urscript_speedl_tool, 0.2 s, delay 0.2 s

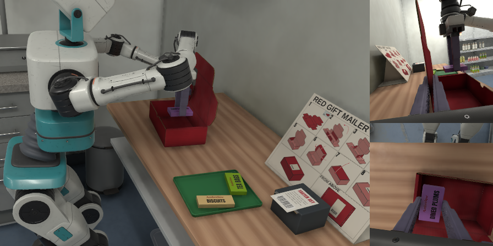R 45 617 1319, 0 100 -1, -30 1 95, 49. L 89 614 1489, 29 0 -96, -96 -3 -29, 8. Base. Camera 748, 5 45 89, 100 -10 0

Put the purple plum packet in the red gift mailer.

speedl(in_tool([-0.023, 0.215, 0.019, 0.00, 0.00, 0.00]), a=5) # right
rq_move(162) # right
speedl(in_tool([0.000, 0.000, 0.000, 0.00, 0.00, 0.00]), a=5) # left
rq_move(255) # left
set_base([0.000, 0.000, 0.00])
